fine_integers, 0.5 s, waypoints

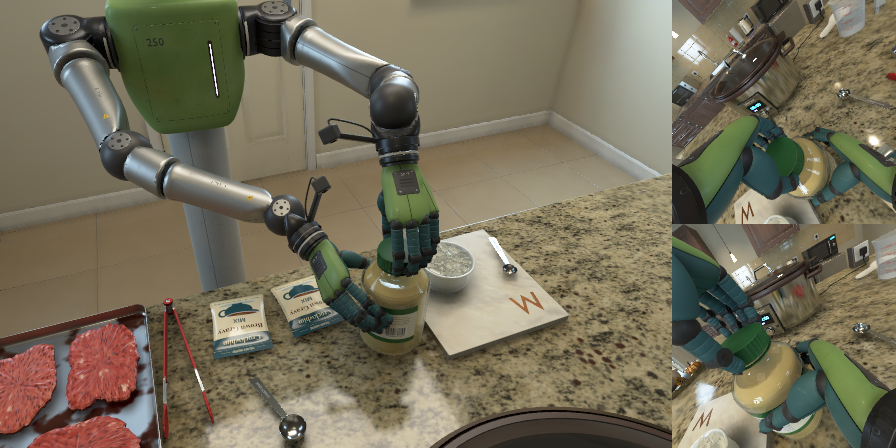R 732 258 96, 32 83 -45, 94 -35 1, 96, tips 16 -11 123, 19 108 123, 4 105 124, -13 104 122, -27 99 105. L 734 266 183, 0 -1 -100, -100 9 0, 56, tips 14 -15 124, 21 -85 125, 3 -87 125, -12 -81 122, -27 -81 109. Camera 1279 9 693, -76 23 -61, 29 96 0
73243,25840,9582,-18584,-12955,-11550,9600,1621,-1084,12341,1925,10847,12262,364,10501,12438,-1291,10434,12225,-2740,9856,10536,73442,26579,18316,21185,-23110,176,5553,1404,-1512,12407,2103,-8461,12540,302,-8670,12533,-1242,-8067,12158,-2746,-8060,10927

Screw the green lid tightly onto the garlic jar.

73301,25957,9595,-18449,-13100,-11441,8758,1553,1773,12751,2023,9418,12755,371,9482,12548,-1234,10285,12239,-2837,9855,10536,73347,26583,18329,20952,-23351,187,4019,380,-4815,11405,2160,-6188,12225,608,-7176,12233,-1140,-7580,12159,-2744,-8087,10925
